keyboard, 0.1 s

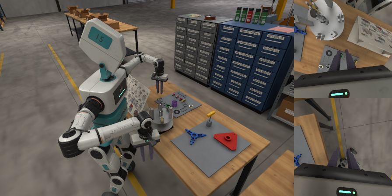R -35 761 577, 0 100 0, -96 0 -27, 30. L 71 775 1237, 0 100 -1, -89 1 45, 20. Base. Camera 1789, -3 56 83, 100 5 0

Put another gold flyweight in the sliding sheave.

L> f10 w25 e4
